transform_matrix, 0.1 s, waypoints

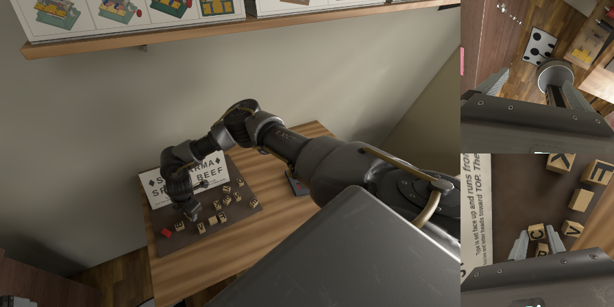R 484 -112 31, 0 0 -100, -95 -30 0, 38. L 399 345 203, 0 0 -100, 0 -100 0, 110. Base. Head -35 47. Camera 116 -45 744, 56 -39 -73, -57 -82 0
right matrix: 0.298 -0.955 -0.001 0.484 -0.955 -0.298 0.003 -0.112 -0.003 0.000 -1.000 0.031; gripper: 0.038
left matrix: 1.000 0.000 0.000 0.399 0.000 -1.000 0.000 0.345 0.000 0.000 -1.000 0.203; gripper: 0.110
base: 0.000 0.000 0.000
head: -0.609 0.823

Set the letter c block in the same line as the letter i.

right matrix: 0.305 -0.952 -0.001 0.485 -0.952 -0.305 0.003 -0.112 -0.003 0.000 -1.000 0.031; gripper: 0.021
left matrix: 1.000 0.000 0.000 0.399 0.000 -1.000 0.000 0.345 0.000 0.000 -1.000 0.204
head: -0.604 0.823
